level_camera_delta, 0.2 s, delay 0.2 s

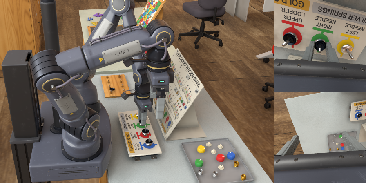R 66 570 944, 0 100 0, -12 0 99, 110. L 36 921 1386, 0 100 -1, -31 1 95, 29. Base. Camera 1839, 1 49 87, 100 -1 0

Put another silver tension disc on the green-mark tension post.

R500500500 L499499501500500500510 B500500500
